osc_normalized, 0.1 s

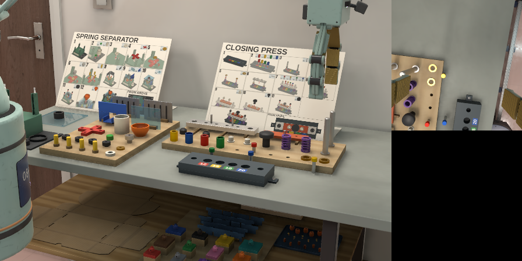R 884 -34 244, 0 0 -100, -52 -85 0, 160. Base. Camera 387 -1381 579, 12 94 -30, 99 -13 0

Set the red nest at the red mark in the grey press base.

[-0.100, 0.096, -0.009, 0.000, 0.000, 0.000, -0.45, 0.000, 0.000, 0.000]
